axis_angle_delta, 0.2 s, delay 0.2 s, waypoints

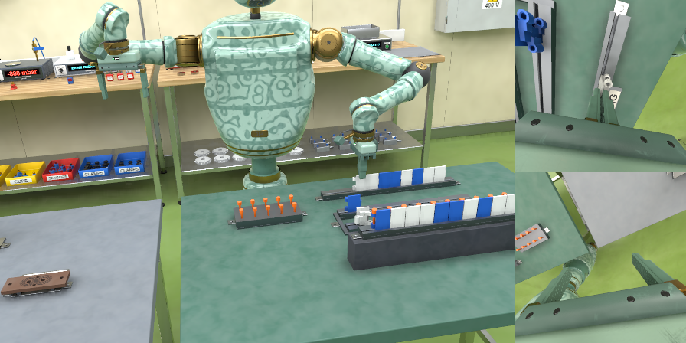R 382 -370 1240, 0 0 -100, 0 -100 0, 110. L 305 333 925, 0 0 -100, -98 -19 0, 3. Camera 1748 114 1590, -91 -7 -41, -6 100 -6

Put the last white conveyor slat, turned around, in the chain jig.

right position: 0.0 -0.1 0.0
left position: 0.0 0.2 0.0; rotation: 0.43 -0.44 0.79 0.4; gripper: 1.6
